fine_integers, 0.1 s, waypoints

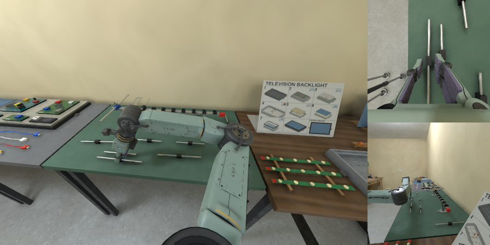R 511 385 44, -5 46 -89, 99 12 0, 27. Base. Camera 240 21 500, 77 19 -61, 24 -97 0
51056,38513,4351,-18204,-20580,-4485,2746,0,0,0

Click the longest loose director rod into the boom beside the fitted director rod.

51056,38513,3151,-18220,-20578,-4500,2730,-10,72,-1
